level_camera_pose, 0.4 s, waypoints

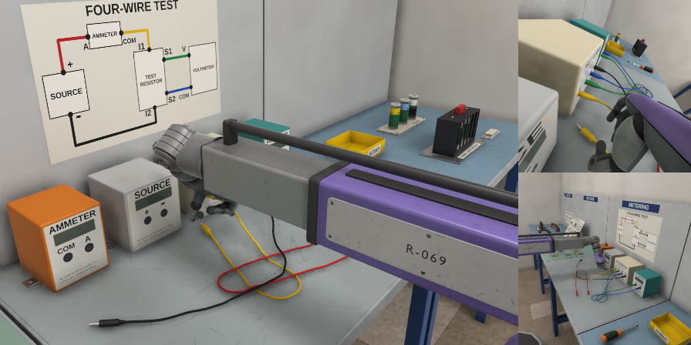R -105 486 882, -20 97 14, 78 7 62, 18, tips 17 22 104, 17 74 105, 6 36 87, -9 31 78, -18 32 70. Base. Camera 532, 0 40 92, 100 0 0
R474621470480597514578507562018t500500500i500500500m500500500r500500500l500500500 B500500500

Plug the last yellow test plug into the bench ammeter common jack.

R471630474481597515579506561009t500506499i500493500
